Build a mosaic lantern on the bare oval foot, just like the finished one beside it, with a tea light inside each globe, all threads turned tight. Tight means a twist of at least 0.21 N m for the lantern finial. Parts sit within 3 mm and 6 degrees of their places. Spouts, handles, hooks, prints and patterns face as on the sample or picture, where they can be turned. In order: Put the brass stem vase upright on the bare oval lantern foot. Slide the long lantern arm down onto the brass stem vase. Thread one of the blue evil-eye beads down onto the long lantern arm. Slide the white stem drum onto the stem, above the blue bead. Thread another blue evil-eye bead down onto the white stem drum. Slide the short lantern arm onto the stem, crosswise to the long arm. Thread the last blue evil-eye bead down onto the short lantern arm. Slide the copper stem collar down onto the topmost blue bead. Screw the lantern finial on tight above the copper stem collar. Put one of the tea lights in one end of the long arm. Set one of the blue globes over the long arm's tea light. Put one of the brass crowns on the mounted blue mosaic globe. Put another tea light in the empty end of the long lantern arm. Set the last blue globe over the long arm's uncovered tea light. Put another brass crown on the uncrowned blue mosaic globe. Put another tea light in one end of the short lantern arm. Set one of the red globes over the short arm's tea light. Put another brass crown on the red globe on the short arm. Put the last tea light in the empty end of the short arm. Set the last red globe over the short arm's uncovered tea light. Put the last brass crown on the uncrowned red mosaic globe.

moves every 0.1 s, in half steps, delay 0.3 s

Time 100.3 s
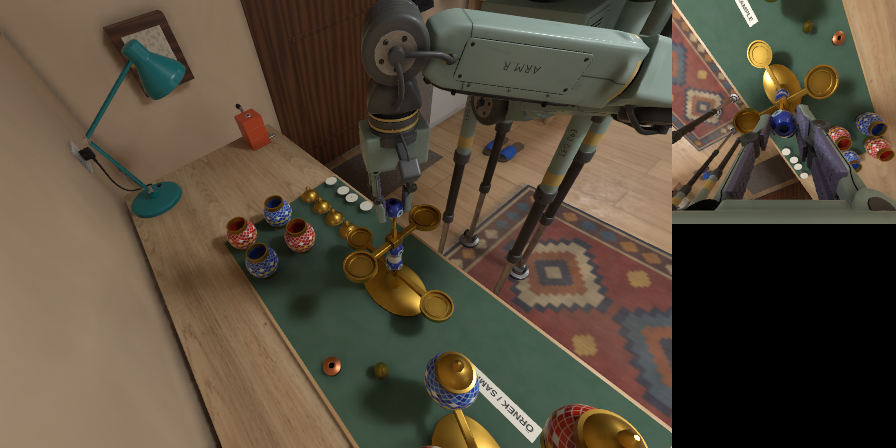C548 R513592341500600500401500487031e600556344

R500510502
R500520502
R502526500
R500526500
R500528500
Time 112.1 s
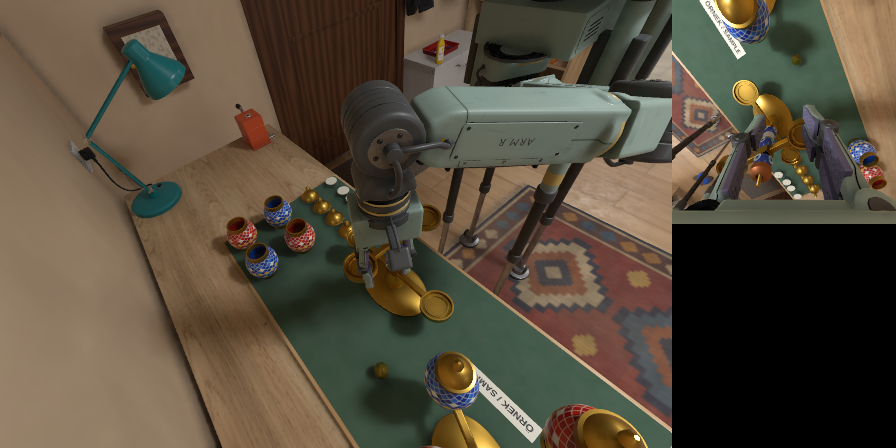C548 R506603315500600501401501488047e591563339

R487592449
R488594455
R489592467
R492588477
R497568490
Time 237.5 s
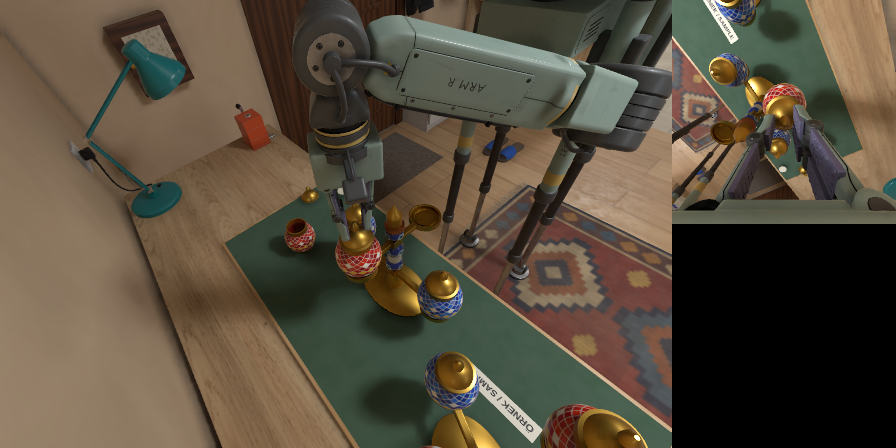C548 R496586329500600500401500488027e579559342

hold
R500490500
R500474502
R498470522
R495484556500504500500
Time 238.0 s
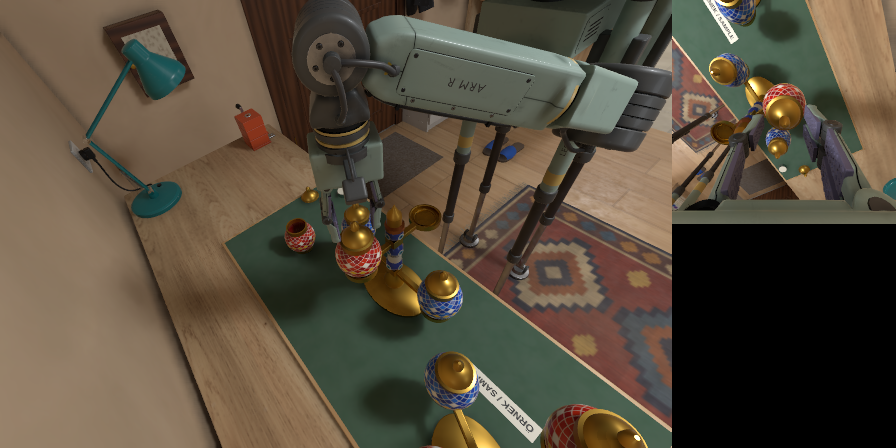C548 R496586329500600500401500488051e579559342

R490506583500506500500
R489526597500506500500
R488542601502508500500e495514493
R488556599502508498500e489522491
R489564593502508498500
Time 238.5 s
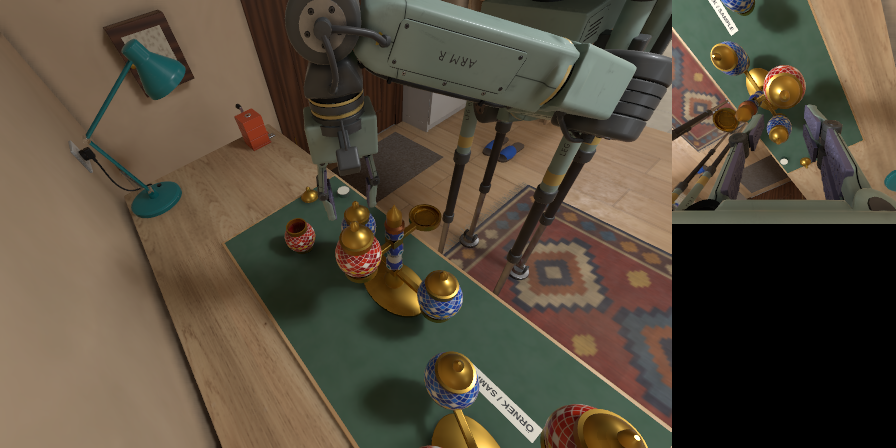C548 R495582339500600499401500490051e579556343

R489568591502508500500
R491570590502506500500
R490572587502506500500
R490574585502508500500
R489574589502508500500
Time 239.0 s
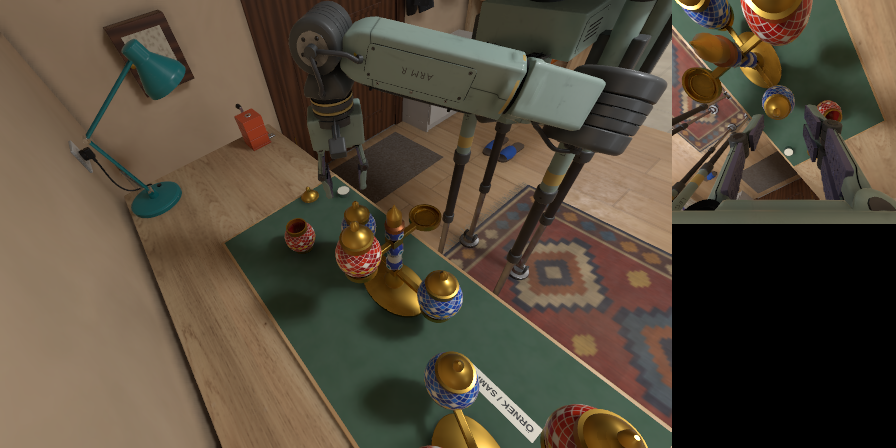C548 R492597364500600500400500497051e576560341

R490574587500508500500e454522502
R490574585500508500500e449524503
R492576586502508500500e445524507
R490574583502506502500e443522511
R490576583500506502500e436524514
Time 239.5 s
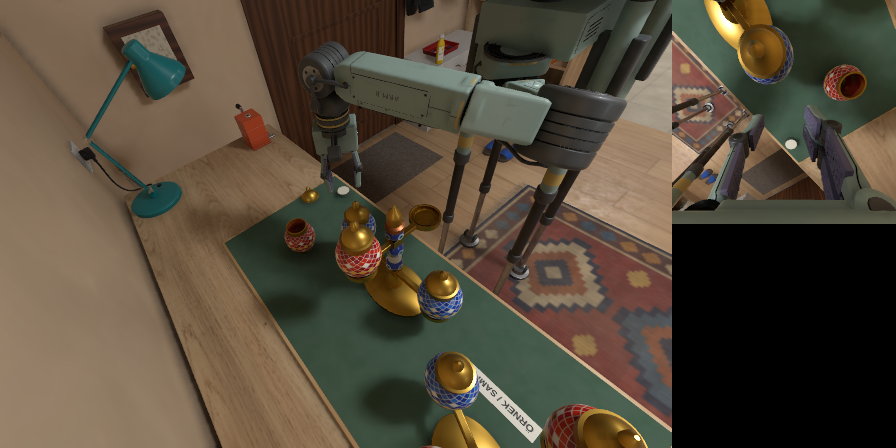C548 R490616387500600499400500503051e567564341

R492578586500508500500
R492574580502508500500
R491572577502508500500
R492558566
R495542548500504502500
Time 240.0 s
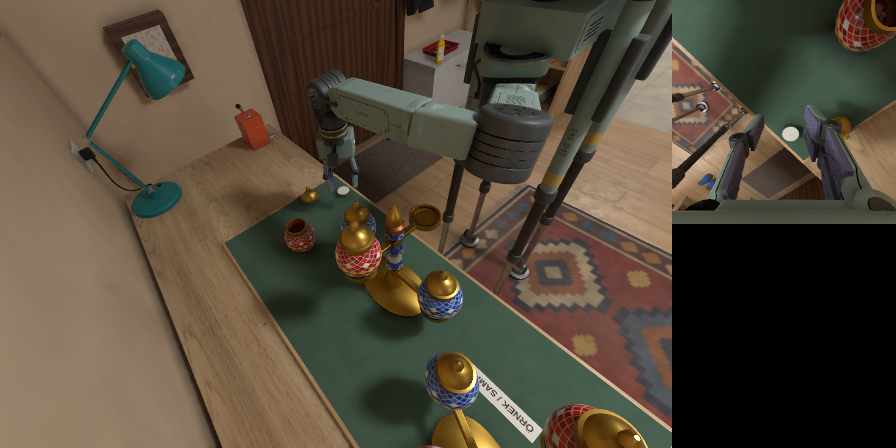C548 R487634407500600499400500509051e550570345

R497526528
R499512512
hold
hold
hold
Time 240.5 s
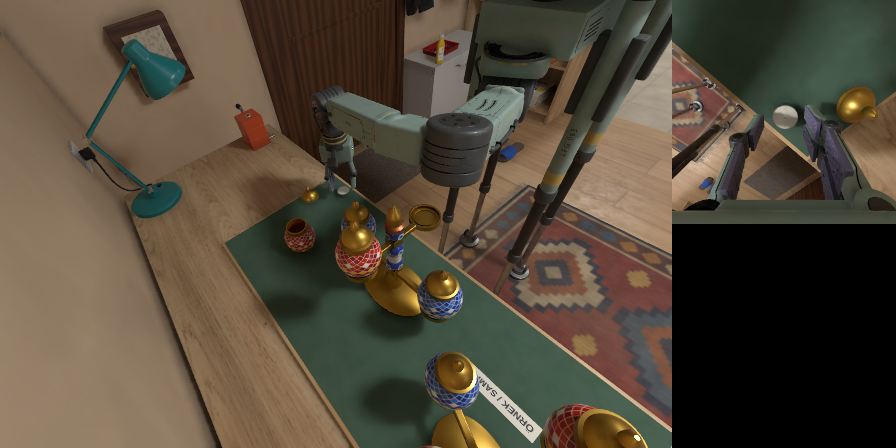C548 R485650424500600499401500514051e537575351

R500512500
R498524500
R498526500
R498518500
R500510500
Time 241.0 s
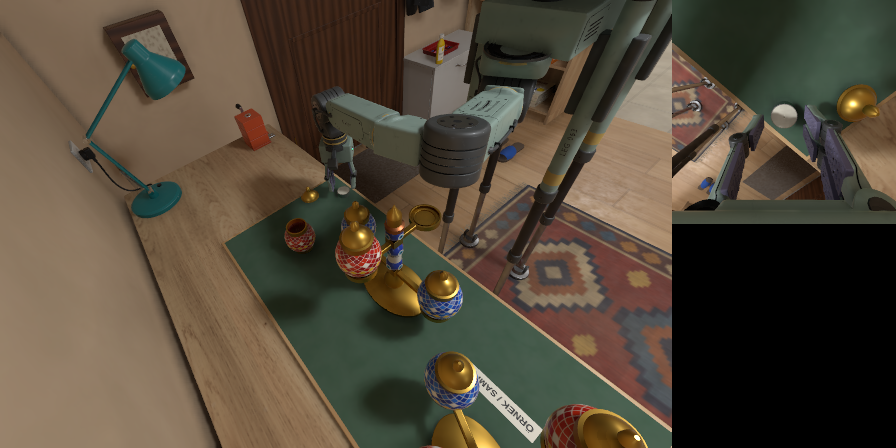C548 R485651424500600500401500514051e536576351

hold
hold
hold
R500500500500500500483
hold
hold
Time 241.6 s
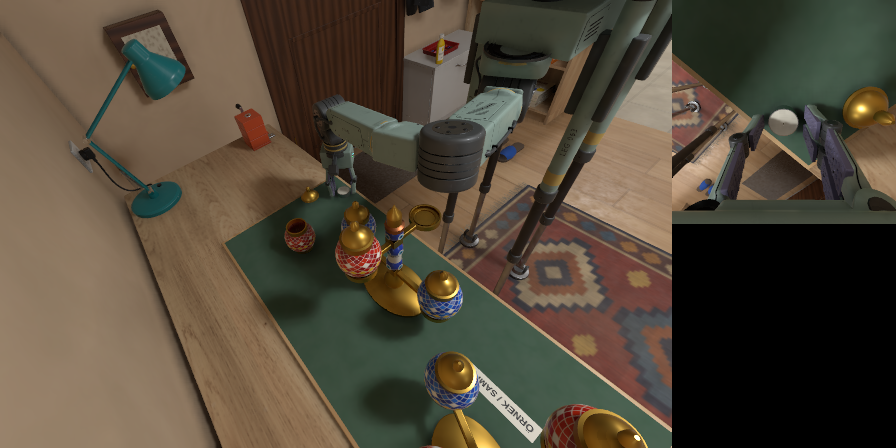C548 R485655424500600500401500514051e536578351

hold
hold
hold
R502490498500500500497
R505470492500500500497
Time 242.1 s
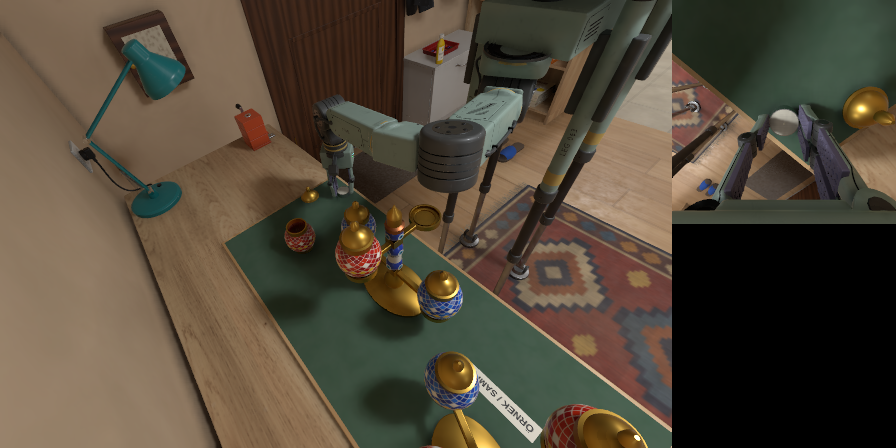C548 R485655424500600500401500514037e536578351

R514448479
R526430458
R536420443e576472465
R543418434
R543422432500500498500
R545422430
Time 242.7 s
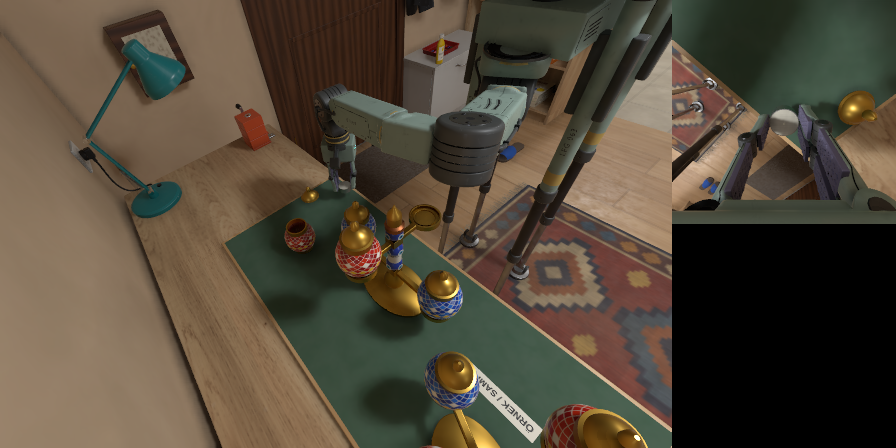C548 R488645420499600500401499514036e542573348

R547422426
R550426422
R550430420e594498483
R550436418
R555444413500498498500
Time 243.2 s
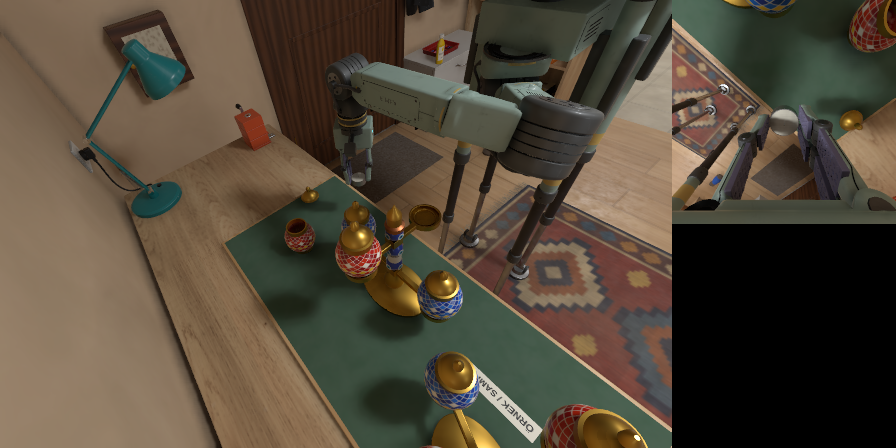C548 R499624402499600500401499514036e566566341

R557452411
R557460409
R557468407e595496513
R557480407e593496517
R559488407e590492525
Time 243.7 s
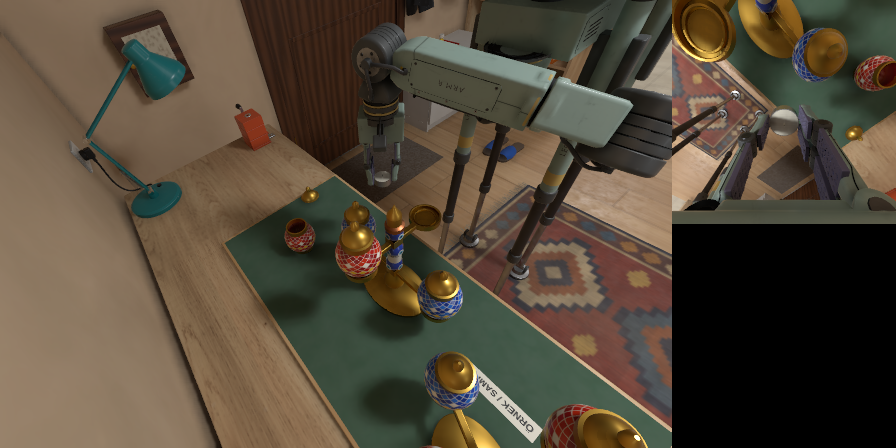C548 R512609383499600500401499514036e591567338

R547504424e572492523
R531520451e547500515
R514522477
R505514492
hold
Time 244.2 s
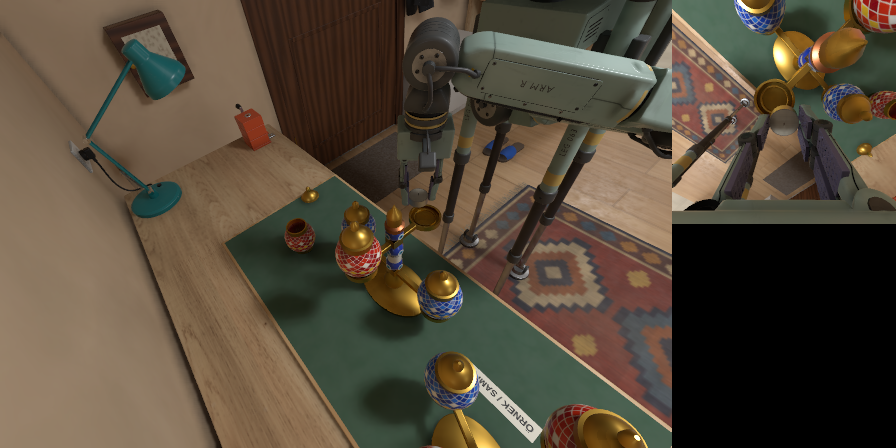C548 R528604358500600501401500513036e614567343

hold
hold
R498506500
R498512498
R500516498
R500516500
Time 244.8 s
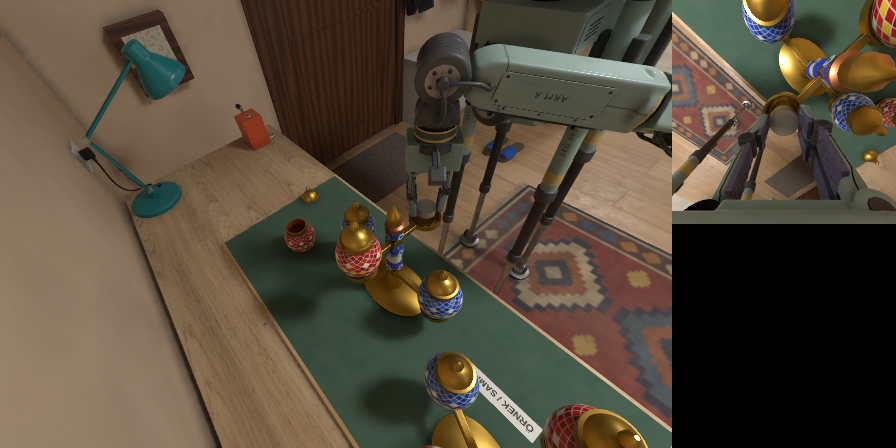C548 R530607355500600500401500513036e617568343

R500514500
R500514500
hold
hold
hold
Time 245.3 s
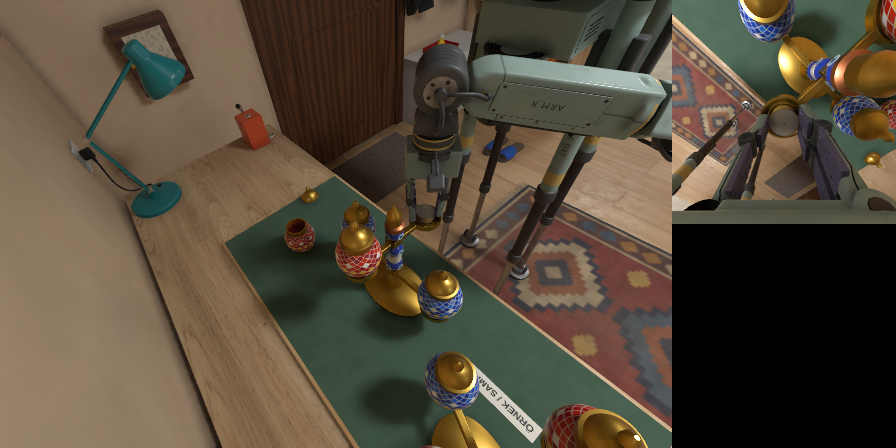C548 R530610355500600500401500513036e617569343

R500500500500500500530
hold
hold
hold
hold
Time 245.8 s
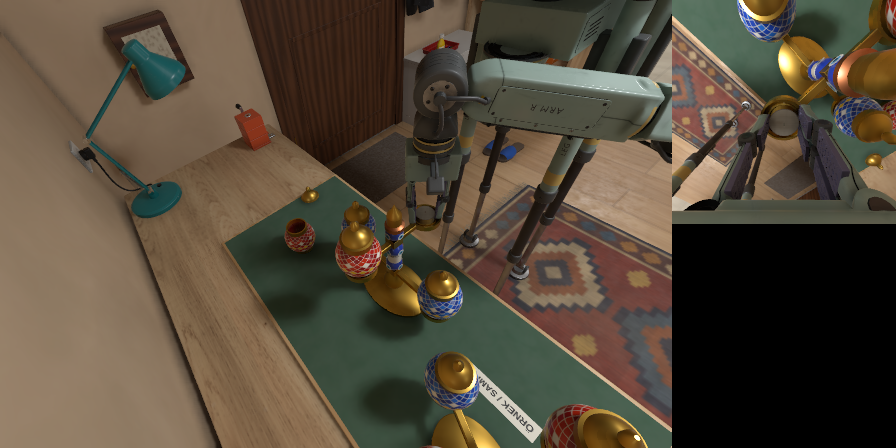C548 R530611355500600500401500513038e617570343

hold
hold
hold
R496492502
R490476503
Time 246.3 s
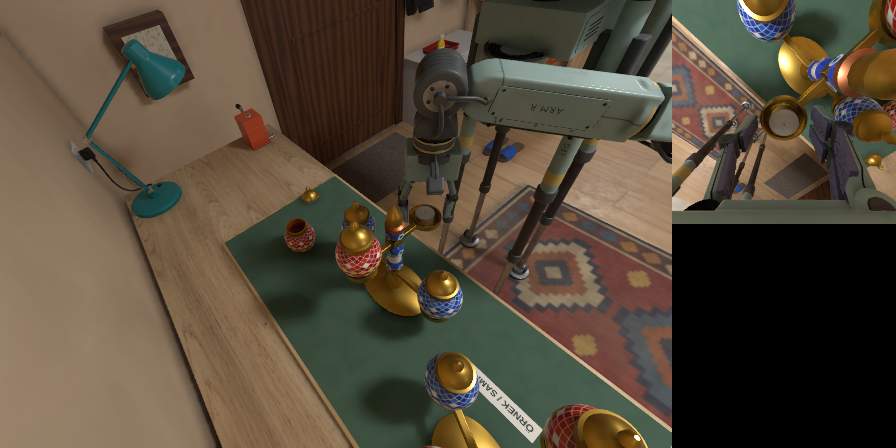C548 R530611355500600500401500514067e617570343

R469464509
R440460518
R415464528
R403466531
R400470533
R400474533
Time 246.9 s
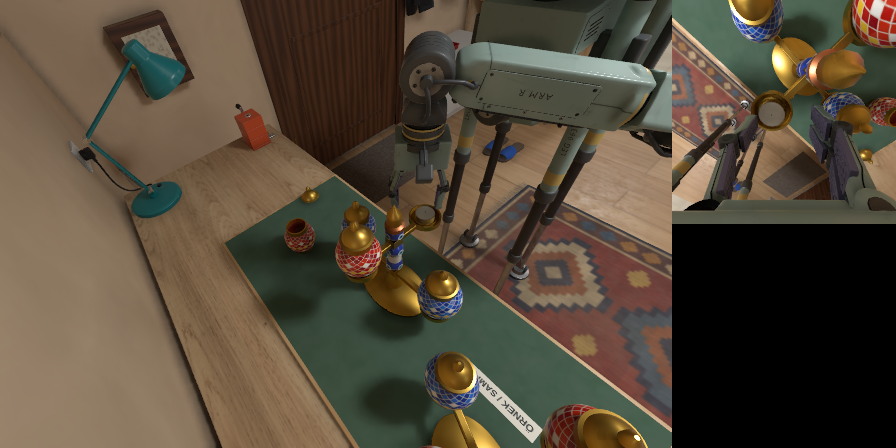C548 R523605356500600500401500513067e610565342

R398482532e395484508
R396494532
R399512530
R401530531
R407548529
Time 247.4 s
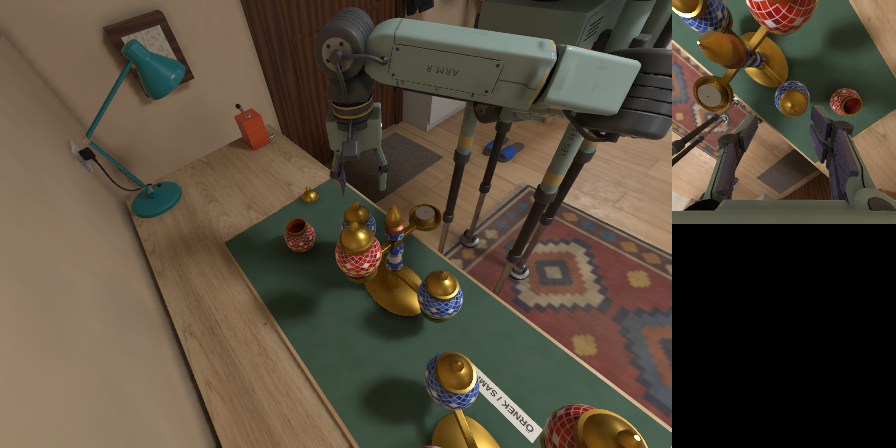C548 R500598364501600500401501513067e582556343

R415566526
R425578523
R434588520
R442590517
R451590513
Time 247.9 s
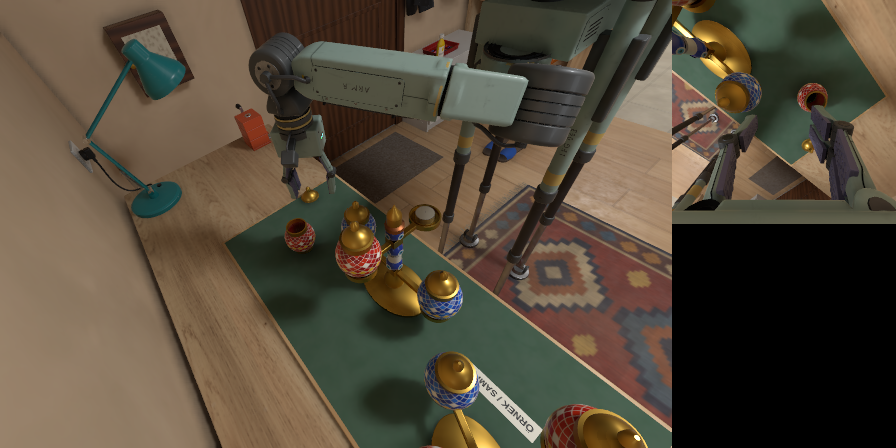C548 R473606373501600500401501514067e558558347

R463580510
R475560508
R486536503
hold
hold
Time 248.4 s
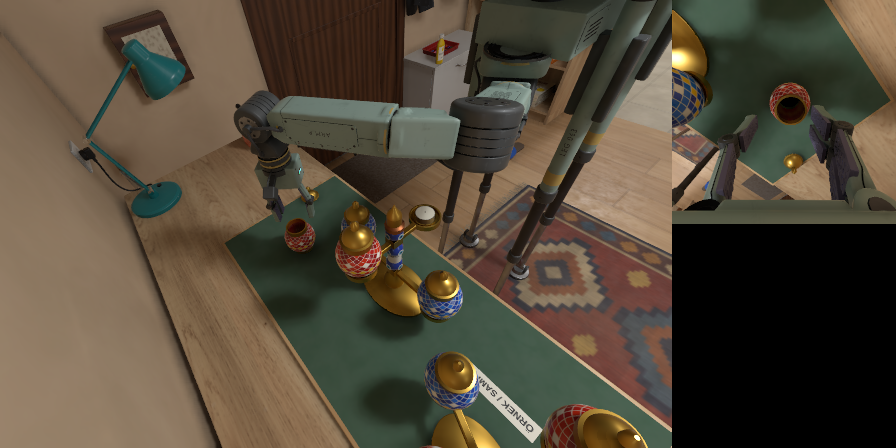C548 R458628377501600500401501514067e544569349

hold
R500514500
R500530498
R500534498500502500500
R500524500
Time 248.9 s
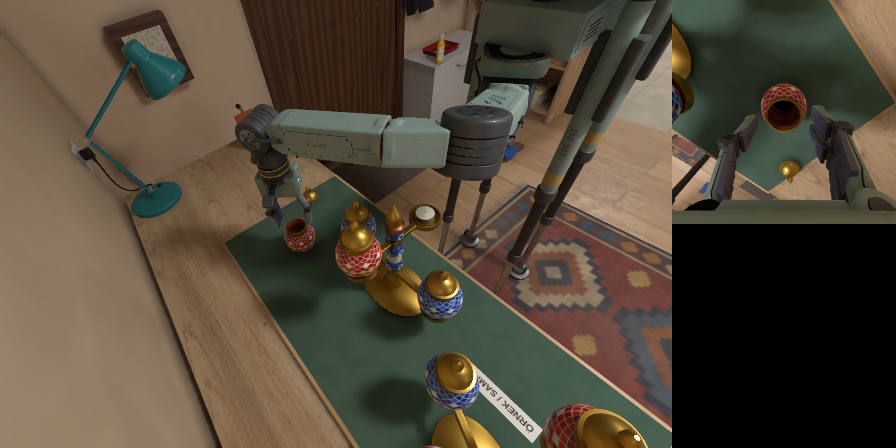C548 R456632377500600500401500514067e542571349

R500512502
hold
hold
hold
R502500500500500500481
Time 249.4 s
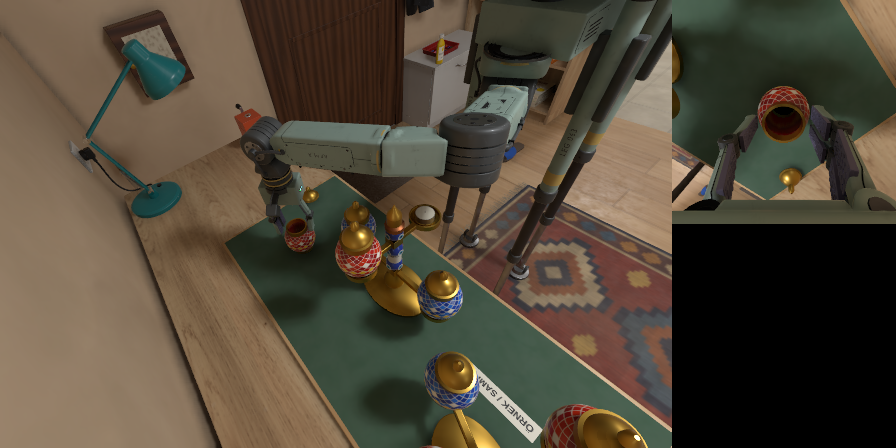C548 R456639377500600500401500514067e542574348

hold
hold
hold
hold
hold
R500490500
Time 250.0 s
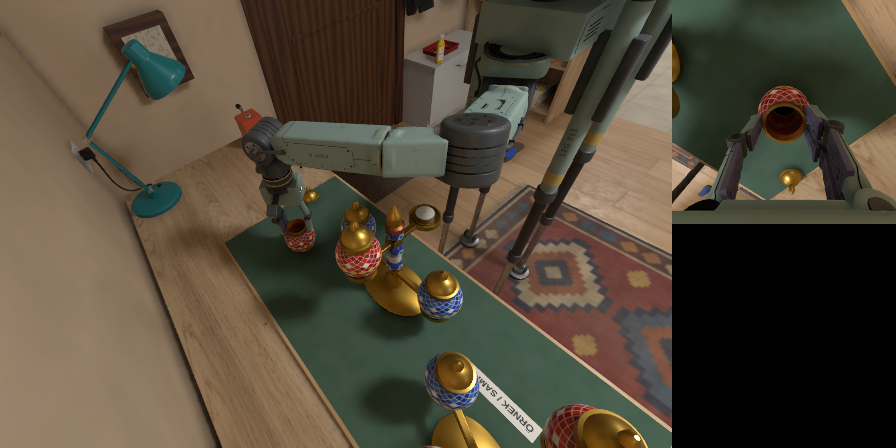C548 R457639377500600500401500514054e542574348

R500470498500500500495
R504442498
R510416497e514468503
R521402494
R531398489
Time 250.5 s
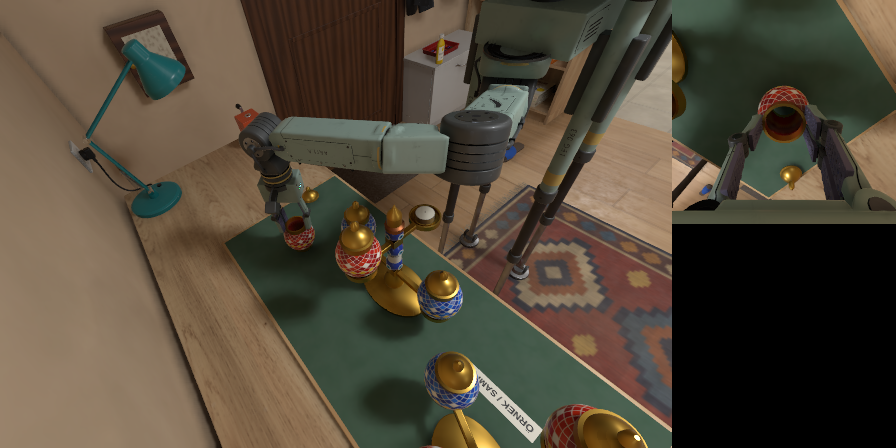C548 R457635377500600500401500514051e542573348

R540400486
R548400486
R552400485
R556406483
R560408480
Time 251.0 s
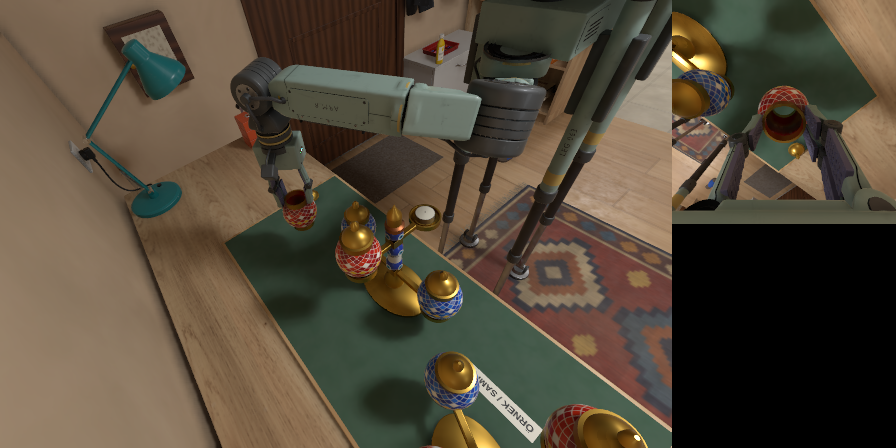C548 R464610375500600500401499514051e549562349

R564414480
R568418478
R575422477
R583432474e567484496
R591448471500498498500
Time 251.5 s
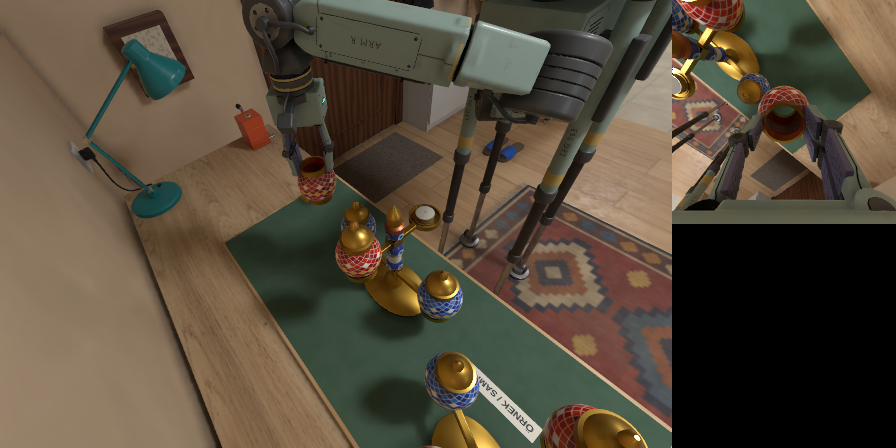C548 R479586370499600500401499514051e563551349

R600470467
R602494468
R602516468
R600536467
R593550471
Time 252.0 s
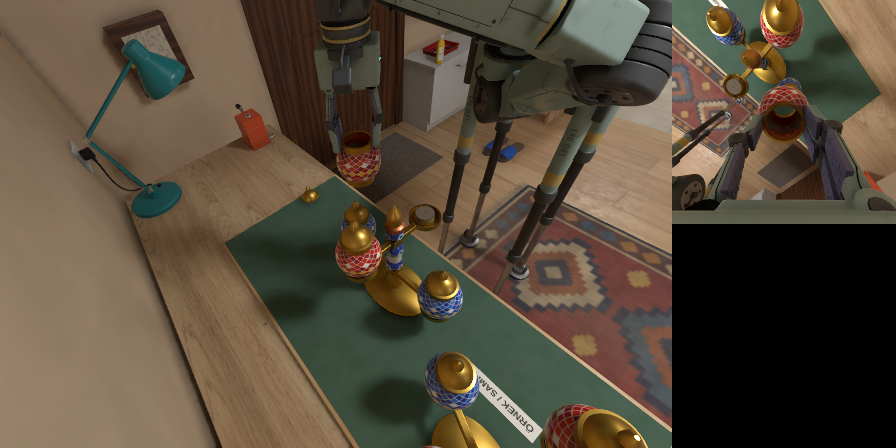C548 R503572363499600500401499514051e582547348

R585558474e586556486
R562554480
R537548488
R515532495
R504514498
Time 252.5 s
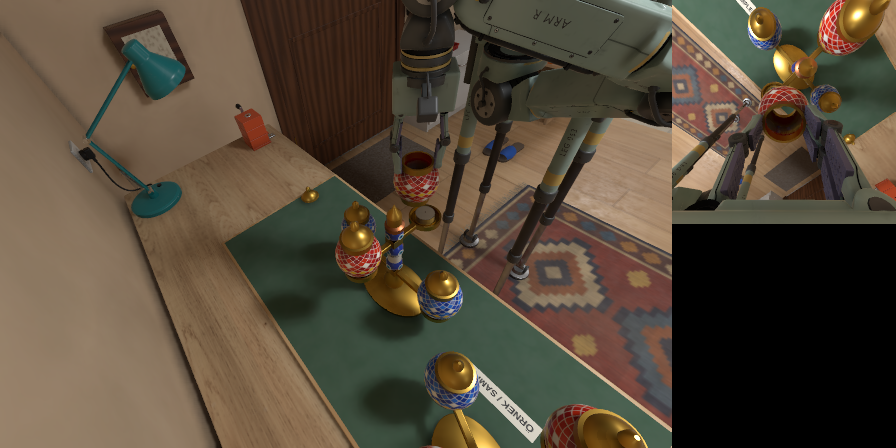C548 R527583356500600500401500514051e607556345

hold
hold
R500506500
R502514498
R502518498
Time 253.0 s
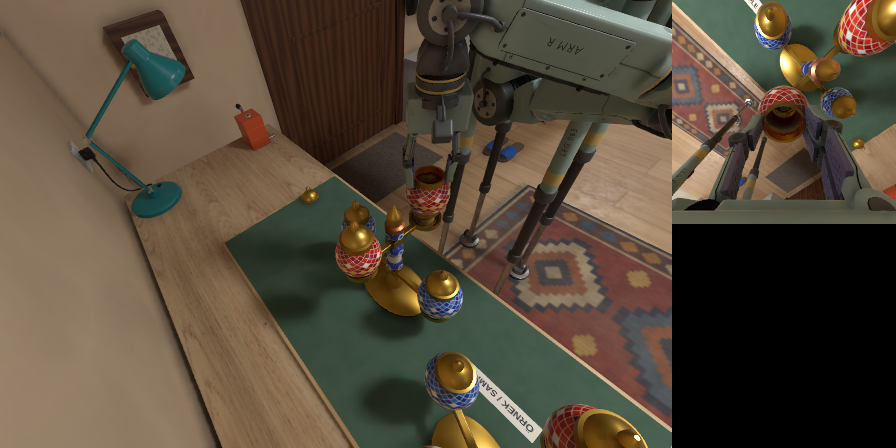C548 R530588355500600500401500513051e613562344

R500516498
R498514500
R500514500e509492507
R500514500e515484511
R500512500e513484511
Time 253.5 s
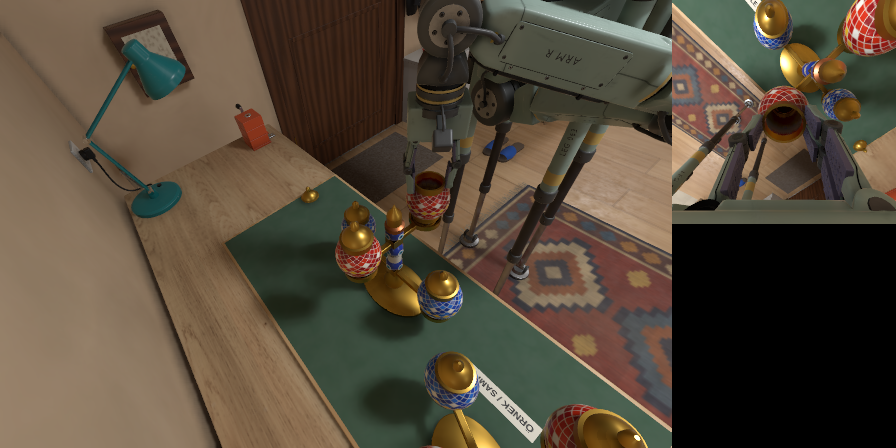C548 R530592355500600500401500513051e613563344

Re507492507
R500502500
hold
hold
R500500500500500500513
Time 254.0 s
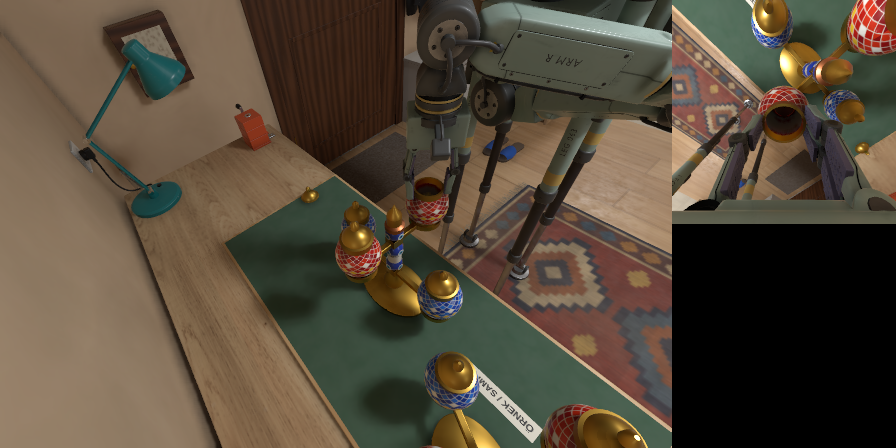C548 R530595355500600500401500513051e616561346

hold
hold
hold
hold
hold
R500490502
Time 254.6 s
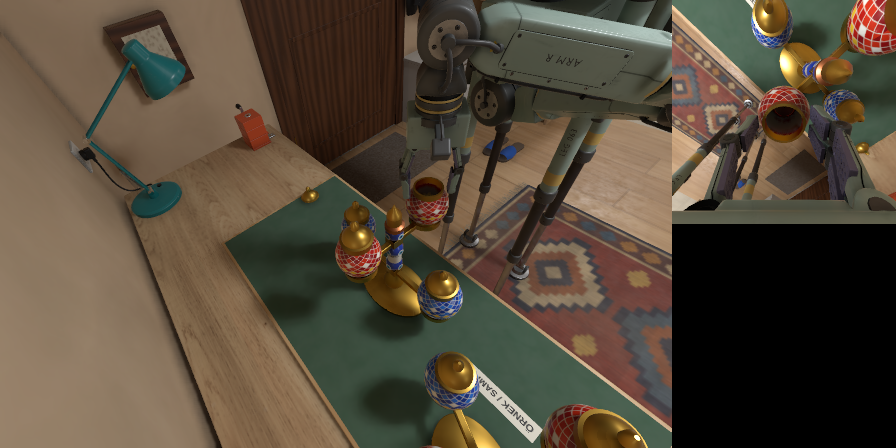C548 R530595355500600500401500513065e616561346

R498472502
R489452511500502500500
R473438528500506500500
R456432544500510500500
R443434555500512500500
R436456562500514500500
